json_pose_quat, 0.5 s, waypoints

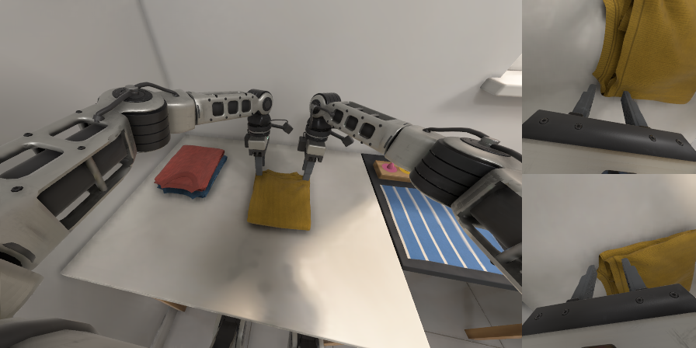R 551 -63 42, -16 5 -99, -99 0 16, 46. L 551 89 39, -16 -5 -99, -99 -1 16, 46. Base. Camera 120 14 437, 70 12 -70, 17 -99 0
{"right": {"position": [0.551, -0.063, 0.042], "rotation": [0.038, 0.703, -0.706, -0.075], "gripper": 0.046}, "left": {"position": [0.551, 0.089, 0.039], "rotation": [0.073, 0.708, -0.701, -0.039], "gripper": 0.046}, "base": [0.000, 0.000, 0.000]}

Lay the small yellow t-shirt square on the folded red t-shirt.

{"right": {"position": [0.553, -0.063, 0.021], "rotation": [0.044, 0.703, -0.706, -0.074]}, "left": {"position": [0.553, 0.088, 0.019], "rotation": [0.075, 0.709, -0.700, -0.045]}}
